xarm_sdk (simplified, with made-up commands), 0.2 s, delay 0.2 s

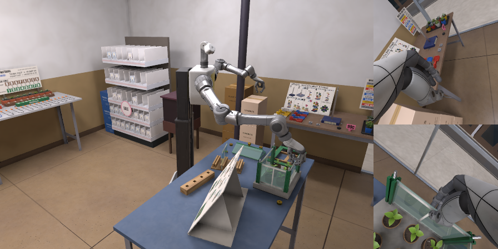R 663 -740 152, -1 5 -100, 96 -29 -2, 3, tips 17 43 133, 24 63 134, 7 61 132, -11 43 71. L 522 456 236, 0 0 -100, -98 -19 0, 18, tips 16 -34 134, 26 -68 135, 7 -68 135, -11 -44 71. Base. Camera 370 -2012 851, -21 90 -37, 98 22 -2
right.set_servo_cartesian([662.7, -740.4, 152.2, -178.7, -2.7, 73.3])
right.set_gripper_position(21)
right.move_thumb(17.5, 43.4, 132.8)
right.move_index(23.8, 63.1, 133.6)
right.move_middle(6.7, 61.2, 132.4)
right.move_ring(-10.6, 43.4, 71.5)
left.set_servo_cartesian([522.2, 455.6, 236.5, 180.0, 0.0, -78.8])
left.set_gripper_position(144)
left.move_thumb(15.8, -34.0, 134.0)
left.move_index(25.8, -67.8, 135.0)
left.move_middle(6.9, -67.7, 135.0)
left.move_ring(-10.7, -43.9, 71.4)
base.move(0.0, 0.0, 0.0)

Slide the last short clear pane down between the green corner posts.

right.set_servo_cartesian([663.0, -739.0, 189.4, -178.7, -2.7, 73.4])
right.set_gripper_position(128)
right.move_thumb(16.1, 34.4, 134.1)
right.move_index(24.7, 68.6, 134.6)
right.move_middle(6.7, 65.8, 134.3)
right.move_ring(-10.6, 43.4, 71.6)
left.set_servo_cartesian([521.7, 456.0, 236.6, 180.0, -0.1, -78.8])
left.set_gripper_position(146)
left.move_thumb(15.7, -33.9, 134.0)
left.move_middle(6.9, -67.8, 135.1)
left.move_ring(-10.7, -43.9, 71.6)
